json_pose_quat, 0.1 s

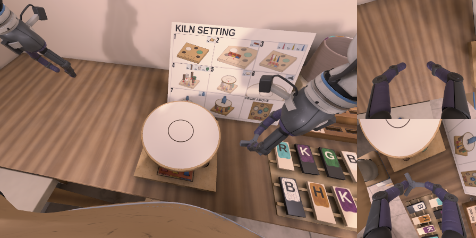R 284 -134 167, 0 23 -97, 91 -41 -10, 33, tips 0 -25 146, 0 25 146. L 402 428 187, 25 -4 -97, -18 -98 0, 45, tips 0 31 146, 0 -31 147. Base. Camera 96 14 479, 55 10 -83, 18 -98 0
{"right": {"position": [0.284, -0.134, 0.167], "rotation": [0.100, -0.837, -0.535, -0.063], "gripper": 0.033, "thumb": [0.000, -0.025, 0.146], "index": [0.000, 0.025, 0.146]}, "left": {"position": [0.402, 0.428, 0.187], "rotation": [0.011, 0.988, -0.087, 0.128], "gripper": 0.045, "thumb": [0.000, 0.031, 0.146], "index": [0.000, -0.031, 0.147]}, "base": [0.000, 0.000, 0.000]}

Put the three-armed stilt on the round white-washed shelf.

{"right": {"position": [0.286, -0.076, 0.175], "rotation": [0.116, -0.791, -0.595, -0.083], "gripper": 0.018, "thumb": [0.000, -0.017, 0.143], "index": [0.000, 0.012, 0.143]}, "left": {"position": [0.402, 0.429, 0.187]}}
